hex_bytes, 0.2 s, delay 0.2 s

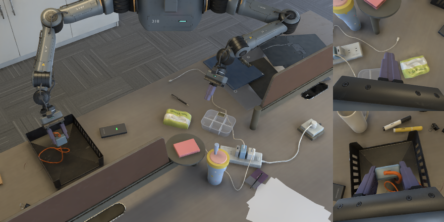R -468 1369 1189, 35 79 -50, -81 -1 -58, 49. L 215 1274 1375, -38 76 -52, -77 5 63, 0. Base. Camera 1519, 1 71 71, 100 -1 0

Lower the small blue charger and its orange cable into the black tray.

800800800800800800944800800800800800800FFF800800800
